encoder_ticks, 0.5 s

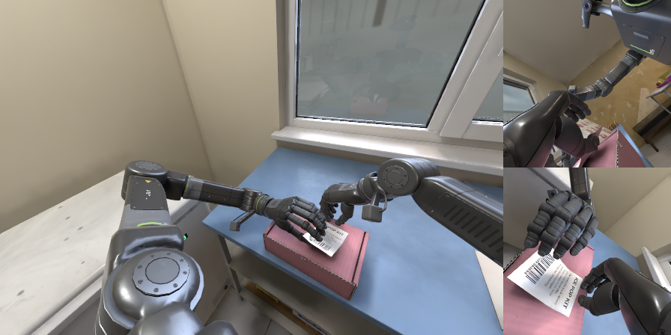R joints 95 -9 -85 63 101 -60 -30, 466 234 96, 3 1 -100, -12 99 0, 10, tips 16 35 125, 21 60 126, 4 59 125, -13 60 122, -27 62 110. L joints 64 87 -88 111 18 64 43, 354 223 129, 23 -88 -41, 2 42 -91, 42, tips 15 -18 124, 21 -75 125, 4 -75 125, -12 -76 121, -28 -78 109. Torso joints 195. Base. Head 54 29. Camera 120 77 518, 44 71 -55, 80 -59 -12
3134,1944,1085,2760,3194,1368,1705,10,16,35,125,21,60,126,4,59,125,-13,60,122,-27,62,110,2781,3034,1047,3316,2249,2781,2535,42,15,-18,124,21,-75,125,4,-75,125,-12,-76,121,-28,-78,109,195,0,0,2048,2662,2375

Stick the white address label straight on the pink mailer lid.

3131,1944,1083,2758,3193,1369,1702,11,13,33,125,20,59,125,4,59,125,-13,60,122,-27,62,110,2786,3020,1053,3298,2248,2781,2547,42,15,-18,125,21,-75,126,4,-75,126,-12,-76,121,-28,-77,109,195,0,0,2048,2661,2375
